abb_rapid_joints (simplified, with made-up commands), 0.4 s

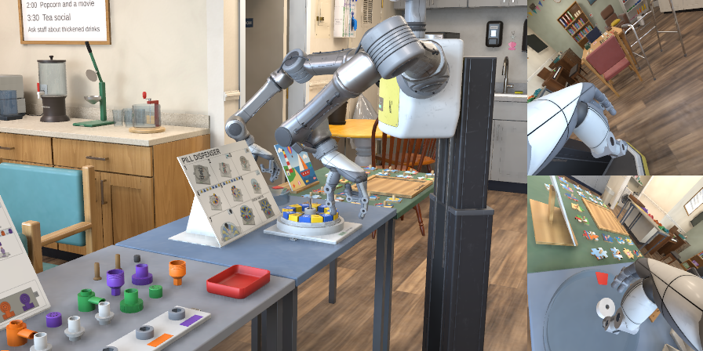R joints 67 71 -115 63 -66 81 -10, 449 -578 88, 0 0 -100, -100 -9 0, 58, tips 13 14 134, 25 88 135, 7 88 135, -11 43 72. L joints 77 82 -107 119 -85 88 19, 325 398 204, -1 0 -100, 87 -50 -1, 35, tips 13 -15 134, 16 -86 135, 7 -47 80, -11 -43 71. Torso joints 821. Base. Camera 659 1919 600, -8 -98 -20, -100 8 0
T_ROB_R: MoveAbsJ [66.7,71.5,-115.2,62.6,-65.6,80.9,-10.5], v10, fine, tool0;
T_ROB_R: g_MoveTo 57.5;
T_ROB_R: Set_thumb [12.6,14.0,133.8];
T_ROB_R: Set_index [25.2,87.9,135.3];
T_ROB_R: Set_middle [6.9,87.7,135.2];
T_ROB_R: Set_ring [-10.8,43.3,71.9];
T_ROB_L: MoveAbsJ [77.2,82.3,-107.3,119.4,-85.1,88.4,19.0], v10, fine, tool0;
T_ROB_L: g_MoveTo 35.4;
T_ROB_L: Set_thumb [12.7,-14.9,134.0];
T_ROB_L: Set_index [16.2,-86.2,135.1];
T_ROB_L: Set_middle [6.7,-46.8,79.7];
T_ROB_L: Set_ring [-11.0,-43.2,71.0];
Set_torso [820.9];
Set_base [0.0,0.0,0.0];

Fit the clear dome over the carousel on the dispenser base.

T_ROB_R: MoveAbsJ [66.8,71.4,-115.2,62.9,-65.7,80.8,-10.1], v10, fine, tool0;
T_ROB_R: g_MoveTo 57.3;
T_ROB_R: Set_thumb [12.4,14.0,133.8];
T_ROB_R: Set_index [25.3,87.9,135.3];
T_ROB_R: Set_middle [7.1,87.2,135.2];
T_ROB_R: Set_ring [-10.8,43.3,72.1];
T_ROB_L: Set_thumb [13.0,-15.0,134.0];
T_ROB_L: Set_index [16.2,-86.4,135.1];
T_ROB_L: Set_middle [6.7,-47.6,79.1];
T_ROB_L: Set_ring [-11.0,-43.1,71.0];
